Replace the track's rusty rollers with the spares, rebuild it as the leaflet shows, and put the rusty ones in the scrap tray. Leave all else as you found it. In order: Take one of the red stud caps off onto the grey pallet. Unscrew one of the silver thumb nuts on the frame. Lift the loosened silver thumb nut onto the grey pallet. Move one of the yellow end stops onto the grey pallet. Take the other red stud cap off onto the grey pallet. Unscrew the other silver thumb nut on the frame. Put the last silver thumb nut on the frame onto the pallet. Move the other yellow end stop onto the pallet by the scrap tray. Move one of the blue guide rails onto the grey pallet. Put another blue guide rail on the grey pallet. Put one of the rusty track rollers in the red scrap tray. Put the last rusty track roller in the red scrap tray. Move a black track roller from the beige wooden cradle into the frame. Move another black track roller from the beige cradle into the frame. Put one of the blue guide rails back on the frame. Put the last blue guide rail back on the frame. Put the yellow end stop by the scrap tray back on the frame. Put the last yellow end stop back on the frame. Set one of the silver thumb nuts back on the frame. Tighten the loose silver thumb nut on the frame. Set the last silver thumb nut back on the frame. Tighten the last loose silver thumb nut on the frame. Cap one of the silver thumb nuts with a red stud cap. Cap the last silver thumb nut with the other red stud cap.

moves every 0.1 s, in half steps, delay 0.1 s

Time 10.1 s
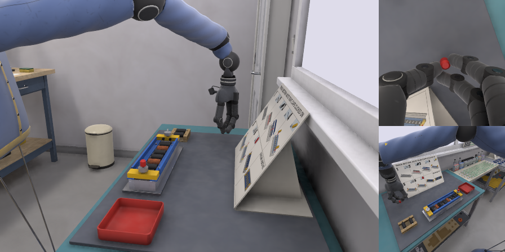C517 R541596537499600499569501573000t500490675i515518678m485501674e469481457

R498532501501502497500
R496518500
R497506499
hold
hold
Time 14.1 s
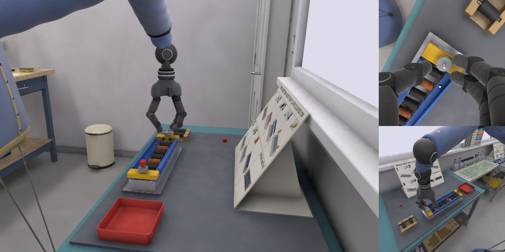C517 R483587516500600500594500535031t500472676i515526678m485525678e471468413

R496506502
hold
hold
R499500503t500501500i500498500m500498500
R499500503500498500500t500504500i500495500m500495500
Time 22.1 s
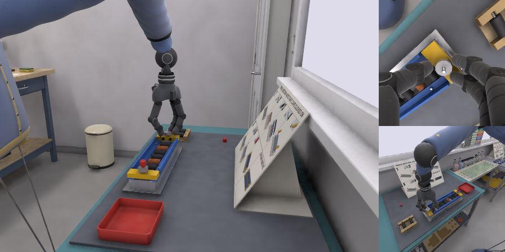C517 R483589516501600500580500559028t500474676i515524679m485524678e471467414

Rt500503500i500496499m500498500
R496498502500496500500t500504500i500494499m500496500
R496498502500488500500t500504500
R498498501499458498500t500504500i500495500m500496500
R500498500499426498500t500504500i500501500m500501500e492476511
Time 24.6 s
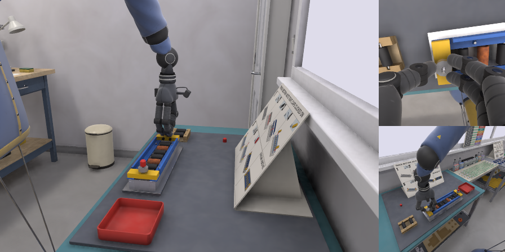C517 R484589517501600500474500403015t500480676i515517678m485518677e449431437

R491498500500398500500
R493498499500398500500e471476539
R493498499500396500500
R492498498500398500500
R494498497500398500500e470482541
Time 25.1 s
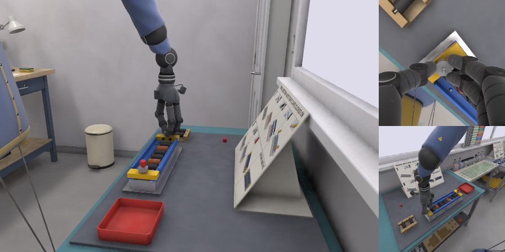C517 R483589517501600500566499425015t500481675i515518678m485518677e441423448

R494498497498400501500
R494498497498404501500
R496498497501420502500e492498518
R496498497501456502500
hold
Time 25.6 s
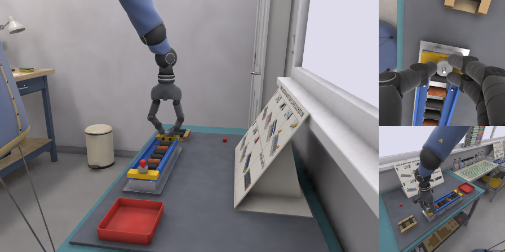C517 R483589516501600500600499499015t500481675i515518678m485519677e433419457

hold
R497498499500504500500t500508497m500493498e514510488
R497496499500508500500t500503499i500497499m500497499e522514474
R497494499500524500500t500499500i500501500m500501500e539522451
R498492501500544500500t500498500i500502500m500502500e553532435
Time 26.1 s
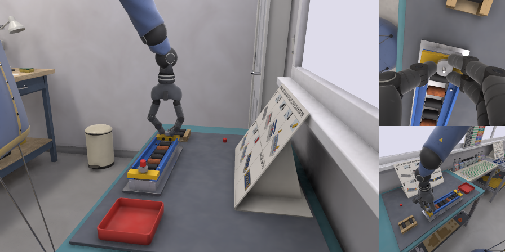C517 R483589516500600500600500497016t500481676i515518678m485520678e434419454

R498492501500572500500t500497500i500503500m500503500e551536438
R499496503499594498500t500497500i500503500
R497498504499602498500
R498498505500602500500
R500498504500600500500t500499500i500502500e532534471
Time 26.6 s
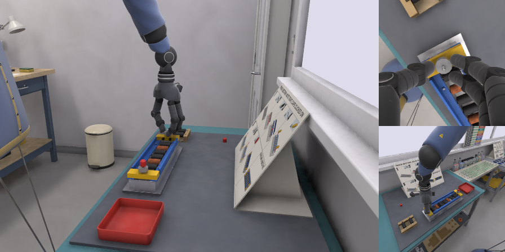C517 R483588516501600500569500428024t500477676i515522678m485523678e446427440

R502498504500600500500t500498501m500501500
R500498504498598501500
R501498502498598501500t500498501i500501500e528536476
R500498500500598500500m500501500
R501498502499600498500t500499500
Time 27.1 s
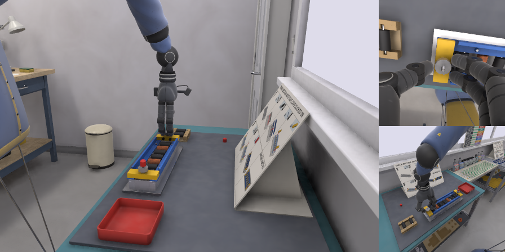C517 R484588517500600500481500402027t500475677i515524678m485524678e454436431

R500498500500600500500e524538478
R498498501500600500500
R500498500500600500500
R500498500500598500500e523536483
R499498498498598501500
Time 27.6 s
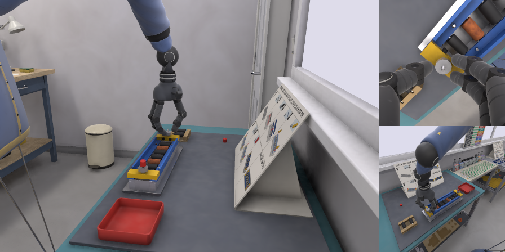C517 R484588516501600501409501459028t500474677i515524678m485524678e461446423

R498498501498598501500
R498500501500598500500e519538485
R497498499500598500500
R496496500500598500500
R496498500498596501500e515534490
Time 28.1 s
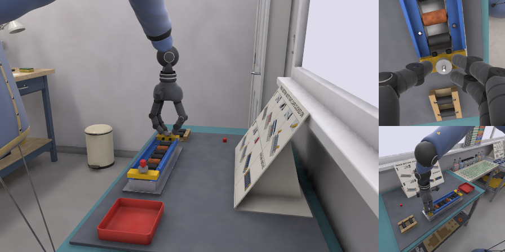C517 R484588516501600501413500549028t500474677i515524678m485524678e466455418

R496500500498594501500
R496500500500588500500e507516496
R496498500500586500500
R496496502500588500500e508522493
R496498500500592500500
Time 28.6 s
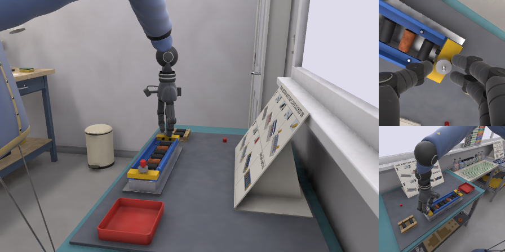C517 R483588515501600500482500598028t500474677i515524678m485524678e468461415

R496498502500592500500
R496498502500594500500e513534495
R495498503500594500500e510526497
R495502503500580500500e501502506
R495506503500562500500e496488509
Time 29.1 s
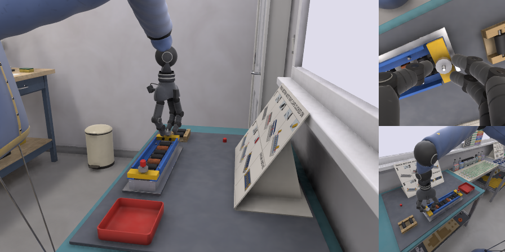C517 R483588515501600500565499576028t500474677i515524678m485524678e471468413

R497502504500536500500
hold
hold
hold
R496498502500496500500t500503500i500497500m500498500
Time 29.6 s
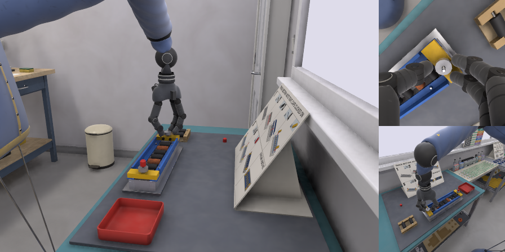C517 R483589515501600500580499560028t500474677i515524678m485524678e471467414

R496500502498486501500t500505500i500495500m500496500
R498500501498454501500t500505500i500495500m500496500e496488509
R498498501500420500500t500505500i500494500m500496500
R500496500500406500500t500505500i500494500m500496500e489472506
R500496500500402500500t500501499i500498499m500499500
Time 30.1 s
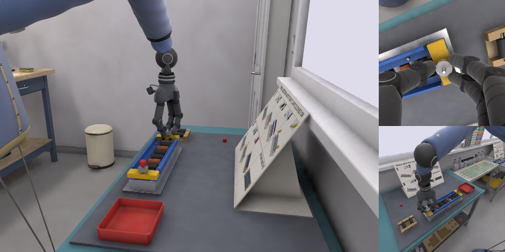C517 R483589515500600500547500588019t500479677i515520679m485521678e470464415

R500498500500400500500t500505498i500495498m500496499e488470511
R500498500500402500500t500509496i500492496m500493497
R498498501500404500500t500512495i500491496m500491496e485468515
R499496503500402500500i500490497m500491497
R499496503500400500500t500511496i500491497
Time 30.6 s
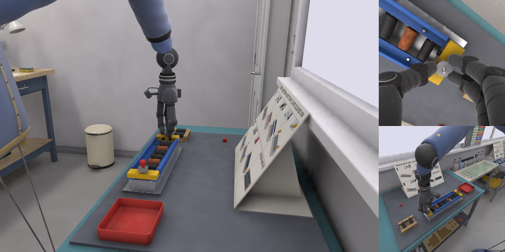C517 R484589515500600500457500590016t500481676i515518678m485520677e466455419

R499496503500402500500e484470520
R497496504500402500500
R497496504500400500500e481468524
R497496504500404500500
R497496504500402500500e480468527
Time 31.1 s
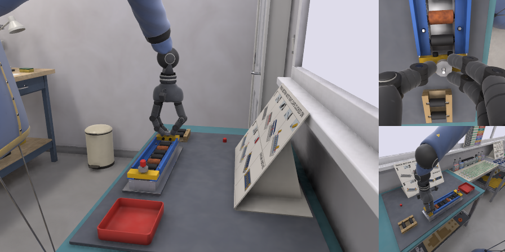C517 R484589516500600499402500519016t500481676i515518678m485519678e461446424

R496496505502400499500
R495496503502402499500e479470528
R495498503500402500500
R495496503500398500500
R495496503500396500500e475470534
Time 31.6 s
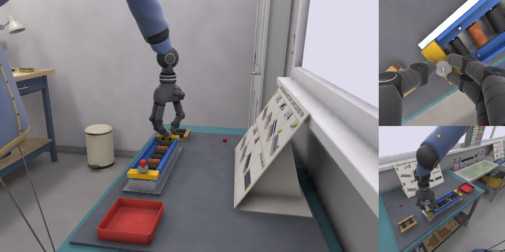C517 R484589516501600500428500431016t500480676i515517678m485519677e454436432

R494498501500398500500
R492498502500398500500
R492498502500396500500e469472540
R493498499500396500500e467472543
R493498499500396500500
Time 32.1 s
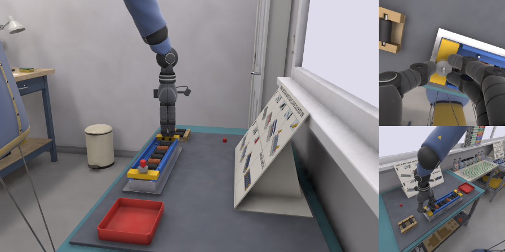C517 R483589517501600500517500401015t500480676i515518678m485518677e446428441

R493498499500398500500
R494498497500398500500e471480543
R494498497500398500500
R494498497498400501500
R495498496498404501500
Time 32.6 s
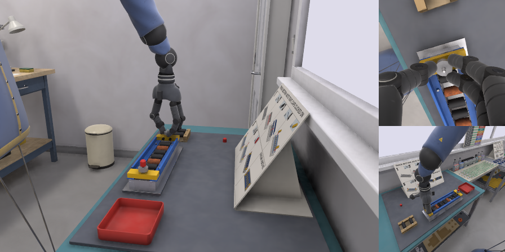C517 R483589516501600500591499459015t500481676i515518678m485518677e437420452

R496498497500428500500e488498520
R496498497500464500500
hold
hold
R497496499500504500500t500508497i500493498m500494498e514508488
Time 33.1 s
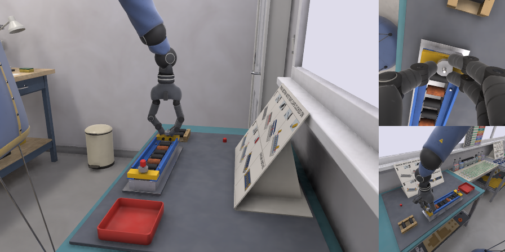C517 R483589516501600500600499501015t500481676i515519678m485519678e432418457

R497496499500510500500t500503499i500498499m500498499e524512473
R498494501500524500500t500499500i500501500m500501500e539522451
R498492501500544500500t500498500i500502500m500502500e550532434
R498492501500568500500t500497500i500503500m500503500e553540435
R499494503500588500500t500496500i500504500m500504500e560552431
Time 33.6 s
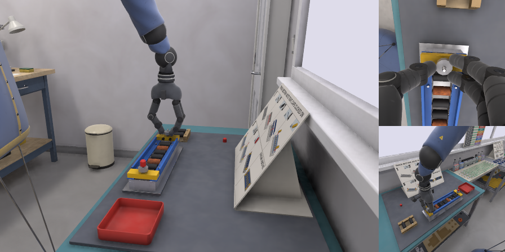C517 R483588516501600500597499476019t500479676i515521678m485521678e440422447

R500498504500598500500m500502500
R500500504500600500500
R498498505499600498500t500498500
R500498504498602501500m500501500
R502498504500600500500e528536476
